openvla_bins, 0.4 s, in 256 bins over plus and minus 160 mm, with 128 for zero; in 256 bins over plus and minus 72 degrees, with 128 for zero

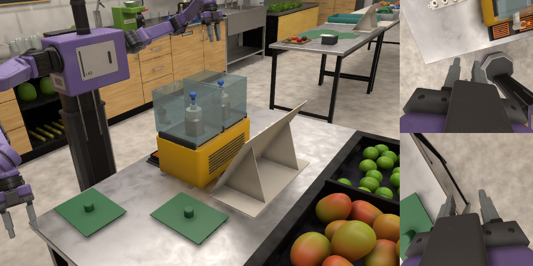R -504 276 922, 28 96 0, -87 26 -43, 48. L 72 -450 1535, 17 97 19, -90 23 -37, 26. Base. Camera 718, -4 -89 -45

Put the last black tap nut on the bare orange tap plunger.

127 133 128 128 128 128 131 128 128 128 128 128 128 69 128 128 128
